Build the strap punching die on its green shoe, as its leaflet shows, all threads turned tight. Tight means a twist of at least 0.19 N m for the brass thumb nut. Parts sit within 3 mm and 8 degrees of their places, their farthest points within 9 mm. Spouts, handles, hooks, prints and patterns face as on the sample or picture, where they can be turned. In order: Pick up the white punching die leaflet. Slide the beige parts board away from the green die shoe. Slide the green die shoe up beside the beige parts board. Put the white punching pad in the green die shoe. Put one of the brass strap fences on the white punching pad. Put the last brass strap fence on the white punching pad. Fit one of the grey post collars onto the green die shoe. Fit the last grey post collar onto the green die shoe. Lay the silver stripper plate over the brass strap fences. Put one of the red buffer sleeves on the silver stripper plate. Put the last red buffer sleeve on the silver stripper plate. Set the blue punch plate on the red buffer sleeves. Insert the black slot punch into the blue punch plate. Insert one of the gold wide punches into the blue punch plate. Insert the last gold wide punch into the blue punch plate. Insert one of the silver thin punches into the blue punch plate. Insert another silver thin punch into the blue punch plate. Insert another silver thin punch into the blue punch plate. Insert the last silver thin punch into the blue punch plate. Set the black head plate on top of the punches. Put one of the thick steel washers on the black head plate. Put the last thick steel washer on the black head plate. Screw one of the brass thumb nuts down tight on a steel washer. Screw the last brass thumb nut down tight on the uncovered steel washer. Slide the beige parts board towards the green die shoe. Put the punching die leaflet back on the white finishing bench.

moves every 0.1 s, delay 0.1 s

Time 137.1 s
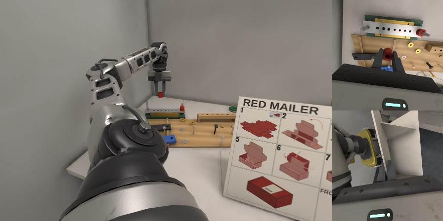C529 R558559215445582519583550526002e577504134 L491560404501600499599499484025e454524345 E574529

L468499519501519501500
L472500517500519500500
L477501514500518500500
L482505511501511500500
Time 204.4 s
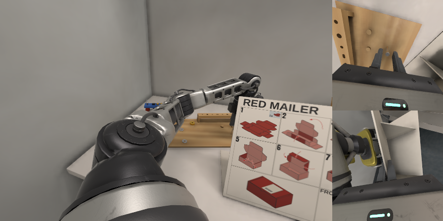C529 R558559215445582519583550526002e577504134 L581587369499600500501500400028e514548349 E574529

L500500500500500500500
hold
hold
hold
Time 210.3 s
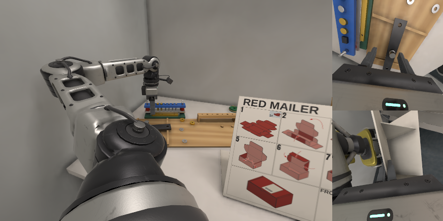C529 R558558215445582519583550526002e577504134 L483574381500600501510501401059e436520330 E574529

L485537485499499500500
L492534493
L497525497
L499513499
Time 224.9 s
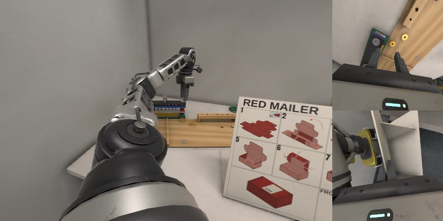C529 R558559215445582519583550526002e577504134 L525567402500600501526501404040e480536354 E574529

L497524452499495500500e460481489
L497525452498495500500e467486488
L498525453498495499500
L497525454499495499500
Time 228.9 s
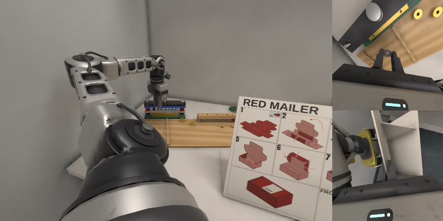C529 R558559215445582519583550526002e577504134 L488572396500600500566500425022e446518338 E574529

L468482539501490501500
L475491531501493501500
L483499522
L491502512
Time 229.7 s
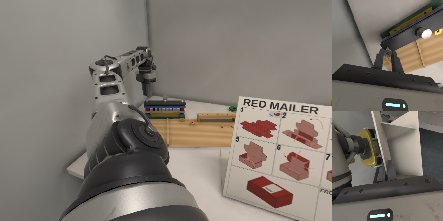C529 R558559215445582519583550526002e577504134 L473565414500600500575500434022e456521345 E574529

L499515498500499500500
L500515499
L500511500
L500508500
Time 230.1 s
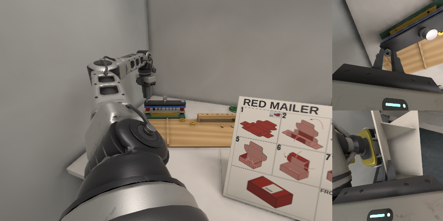C529 R558559215445582519583550526002e577504134 L473570414500600500576500435022e455522344 E574529

L500507500
L500508500
L500509500
L500506500
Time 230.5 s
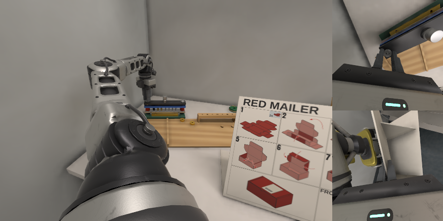C529 R558559215445582519583550526002e577504134 L473573414500600500576500435022e454522344 E574529

hold
hold
L500500500500500500514
hold
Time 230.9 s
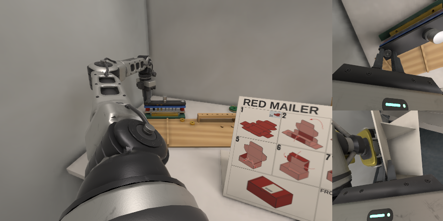C529 R558559215445582519583550526002e577504134 L473575414500600500576500435022e454522344 E574529

hold
hold
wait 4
L500486500
L502472499
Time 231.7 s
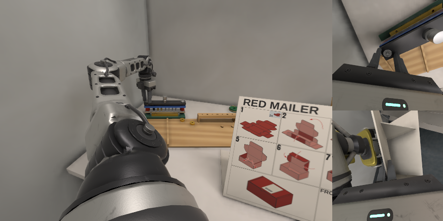C529 R558559215445582519583550526002e577504134 L473574414500600500576500435036e454522344 E574529

L510466496501498500500
L522469492500495500508
L535480487500491500500e504500502
L544493483500487500500
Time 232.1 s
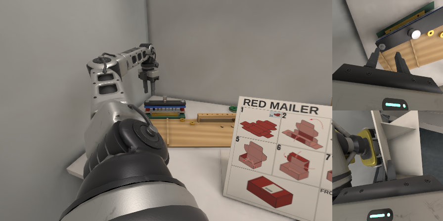C529 R558559215445582519583550526002e577504134 L479561412500600500579500439044e456520345 E574529

L547502481500485500500
L547508481499486500500
L547513482499487499500
L546518483500487499500
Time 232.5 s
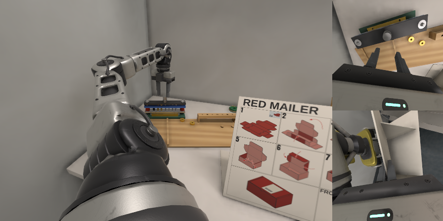C529 R558559215445582519583550526002e577504134 L499562404499600500590501456044e458521346 E574529

L544522483500487500500
L542525483500488500500
L541529485500489499500
L539531485500489499500
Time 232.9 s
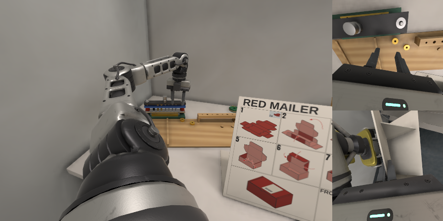C529 R558559215445582519583550526002e577504134 L518572397499600500596501473044e464527349 E574529

L537532485500488500500
L535532486500488500500
L526528490500492500500
L516522494
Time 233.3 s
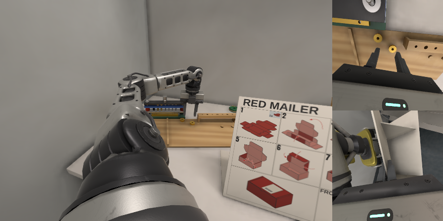C529 R558559215445582519583550526002e577504134 L534586391500600500599500489044e472535352 E574529

L507512498
hold
L500500500
hold
L500501500
L500508499499500499500
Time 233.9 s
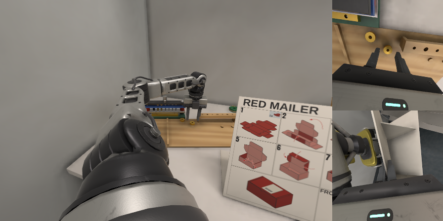C529 R558559215445582519583550526002e577504134 L537590390500600500600500490044e475538353 E574529

L500515499
L500517500
L500514500
L500508499
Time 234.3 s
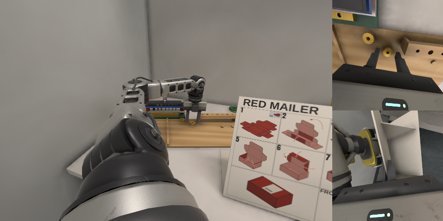C529 R558559215445582519583550526002e577504134 L537595390500600499600500490044e475539353 E574529

hold
hold
L500500500500500500494
hold
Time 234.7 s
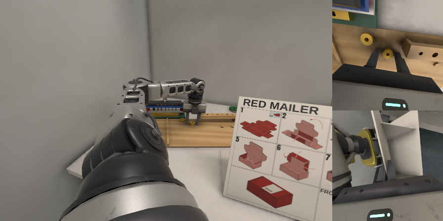C529 R558559215445582519583550526002e577504134 L537597390500600499600500490044e475539353 E574529

L500500500500500500494
hold
L500500500500500500494
hold
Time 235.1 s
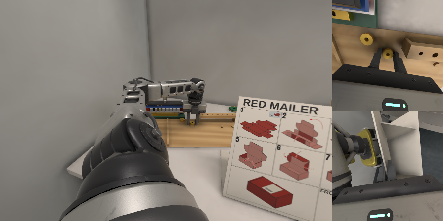C529 R558559215445582519583550526002e577504134 L537597390500600499600500490033e475539353 E574529

L500500500500500500494
hold
L500500500500500500494
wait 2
L500488501
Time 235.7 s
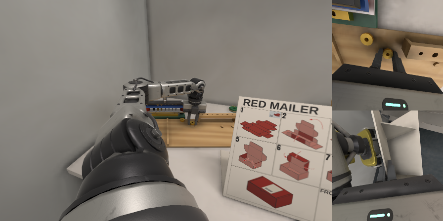C529 R558559215445582519583550526002e577504134 L537597390500600499600500491027e475539353 E574529

L499475503
L496467508500497500500
L493466513500494500500
L490466521500489500500
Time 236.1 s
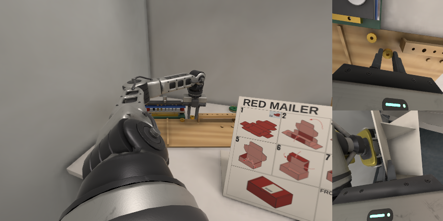C529 R558559215445582519583550526002e577504134 L536587392500600500600500493027e475538353 E574529

L487467527500486500500
L486468531500484500500
L485469532501484501500
L486472530501484501500
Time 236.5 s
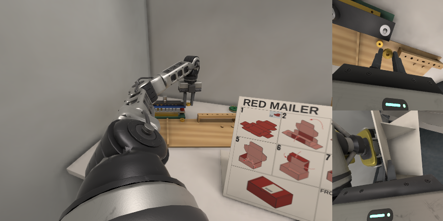C529 R558559215445582519583550526002e577504134 L530573404501600499599499514027e481540354 E574529

L487477527500485500500
L490487520500490500500
L493496514501495501500
hold
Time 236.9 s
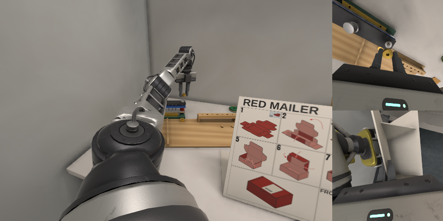C529 R558559215445582519583550526002e577504134 L525565413501600499595499532027e493536354 E574529

hold
L500500501
hold
L500500500
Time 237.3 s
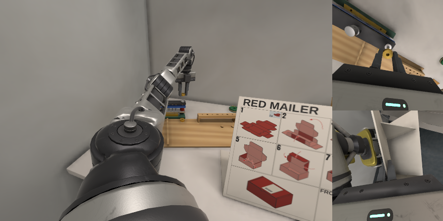C529 R558559215445582519583550526002e577504134 L525565415500600500595500532027e495535354 E574529

hold
L500501500
L500507500
L500513500
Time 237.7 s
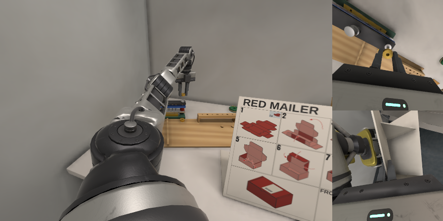C529 R558559215445582519583550526002e577504134 L525565415500600500595500532027e495535354 E574529

L500513500501500500500
L500510499
L500507499
L500506500
